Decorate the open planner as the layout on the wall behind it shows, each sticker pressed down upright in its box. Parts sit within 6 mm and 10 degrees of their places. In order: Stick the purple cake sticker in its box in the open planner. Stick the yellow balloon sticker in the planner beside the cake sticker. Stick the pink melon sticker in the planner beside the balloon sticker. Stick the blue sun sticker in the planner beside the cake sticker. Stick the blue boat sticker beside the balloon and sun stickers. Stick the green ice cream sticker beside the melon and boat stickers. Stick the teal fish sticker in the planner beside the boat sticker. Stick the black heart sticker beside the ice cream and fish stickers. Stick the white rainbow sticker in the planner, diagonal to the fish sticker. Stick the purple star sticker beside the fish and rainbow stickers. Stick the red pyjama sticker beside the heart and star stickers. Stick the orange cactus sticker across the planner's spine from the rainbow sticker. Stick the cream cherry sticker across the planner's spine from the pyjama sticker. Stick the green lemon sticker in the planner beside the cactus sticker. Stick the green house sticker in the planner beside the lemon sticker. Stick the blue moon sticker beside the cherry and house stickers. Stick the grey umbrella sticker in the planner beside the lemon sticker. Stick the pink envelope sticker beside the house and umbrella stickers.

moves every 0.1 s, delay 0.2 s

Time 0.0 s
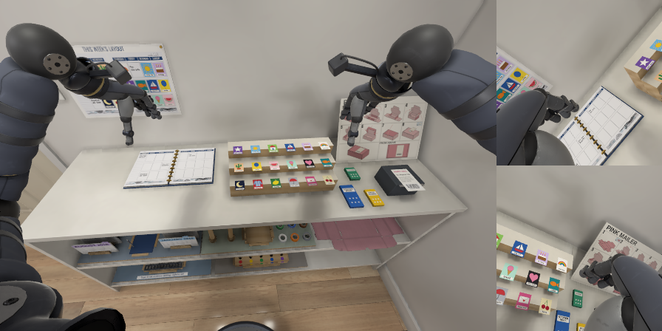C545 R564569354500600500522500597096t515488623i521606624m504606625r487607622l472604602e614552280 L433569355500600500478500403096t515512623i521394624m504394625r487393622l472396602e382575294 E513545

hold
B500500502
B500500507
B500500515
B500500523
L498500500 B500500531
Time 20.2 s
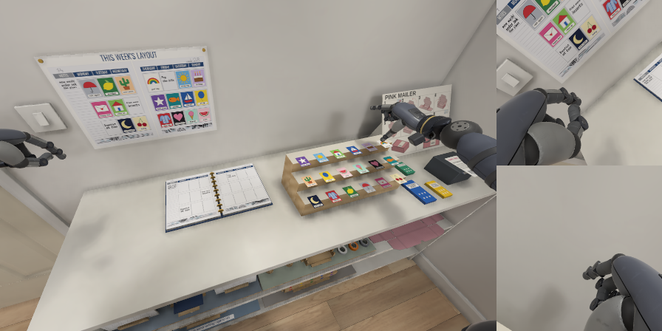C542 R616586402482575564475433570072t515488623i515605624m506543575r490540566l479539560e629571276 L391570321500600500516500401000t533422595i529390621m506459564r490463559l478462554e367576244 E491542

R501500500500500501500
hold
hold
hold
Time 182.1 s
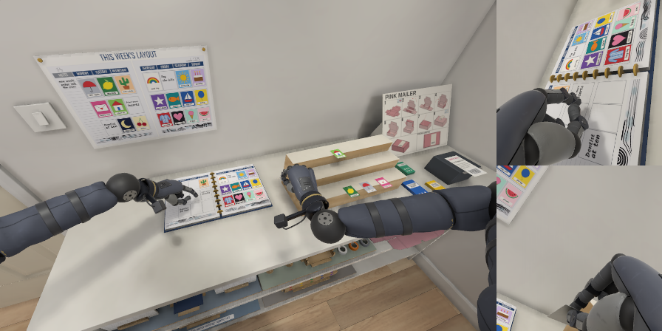C542 R526612359480567572491426567000t515541624i517552626m506545562r490542556l478541551e612566301 L441638351502600503445504417000t533422594i529390621m506459564r490463559l478462554e377575269 E491542

R447513497e448522524
R448515497500501501500e447525517
R448516497500501501500e451535507
R448517497501501501500e456546496
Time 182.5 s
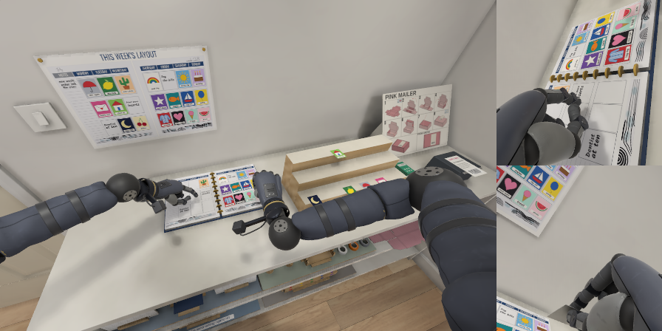C542 R503617358480566572493425566000t515541624i517552626m506545562r490542556l478541551e590575314 L441638351502600503445504417000t533422594i529390621m506459564r490463559l478462554e377575268 E491542

R449520498501501501500e457548488
R451522498501501501500e456543484
R454523498501501501500e458541480
R464523499t503511496r500501499e467534479
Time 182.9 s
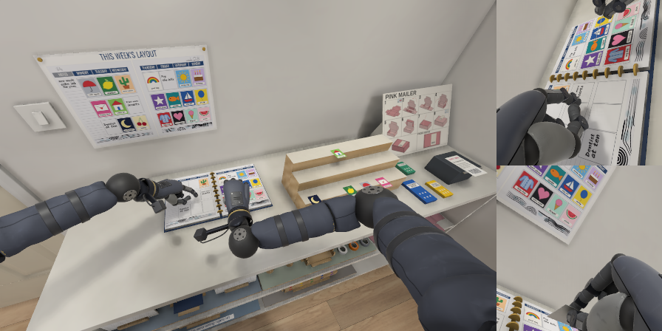C542 R481624357481566573495425566000t515541624i517552626m506545562r490542556l478541551e569592314 L441638351502600503445504417000t533422594i529390621m506459564r490463559l478462554e377575268 E491542

R476522499501500501500
R489518500501500501500
R497515499
R500513498
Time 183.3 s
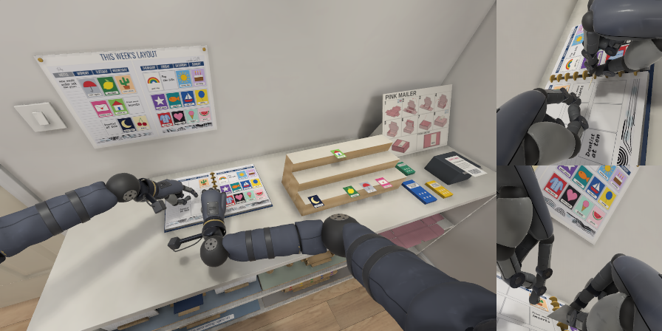C542 R465634357481565574497425566000t515541624i517552626m506545562r490543556l478541551e554606306 L441638351502600503445504417000t533422594i529390621m506459564r490463559l478462554e378575269 E491542

R501511497
R502509496
R502507497
R501504499
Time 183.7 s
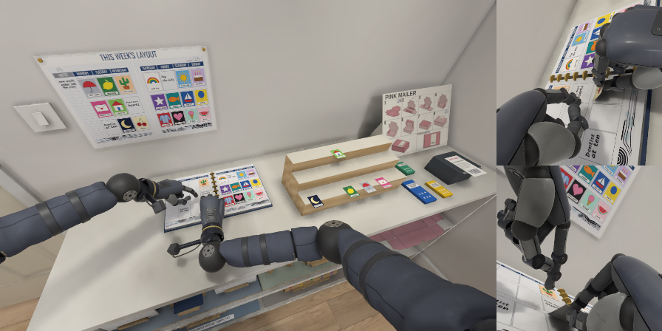C542 R464640356481565574498424565000t515541624i517552626m506545562r490543556l478541551e552609304 L441638351502600503445504417000t533422594i529390621m506459564r490463559l478462554e377575268 E491542

hold
hold
hold
R500499499500502500500 L506501500
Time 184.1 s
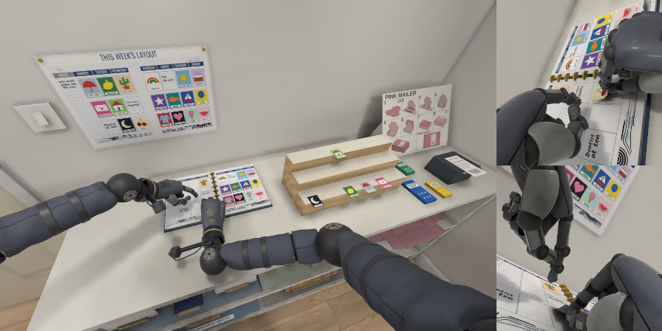C542 R464642355481565574497424565000t515541624i517552626m506545562r490543556l478541551e553610303 L441638351502600503445504417000t533422594i529390621m506459564r490463559l478462554e377575269 E491542

R499500499500504500500 L513504500
R499500499500504500500 L518507500
R499500500500503500500 L519510500
L516512499
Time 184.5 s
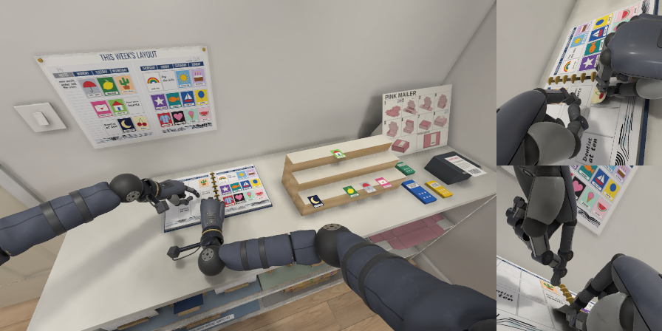C542 R464642355483565574499424565000t515541624i517552626m506545562r490543556l478541551e551610303 L444639351502600503445504417000t533422594i529390621m506459564r490463559l478462554e379576270 E491542

L511512499
L504513498
L498515496
L493516495
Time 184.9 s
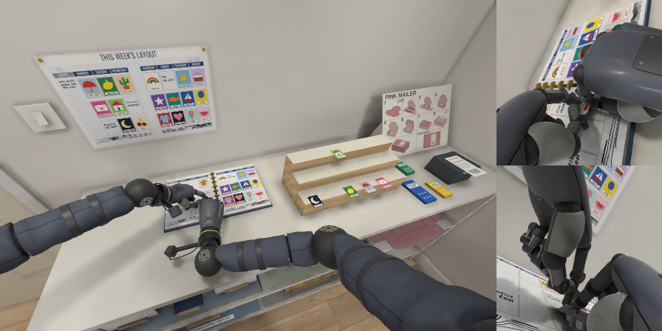C542 R464642355485565575501424565000t515541624i517552626m506545562r490543556l478541551e550611302 L450644351502600503445504417000t533422594i529390621m506459564r490463559l478462554e382580272 E491542

L490517494
L491516495
Li497505502
hold
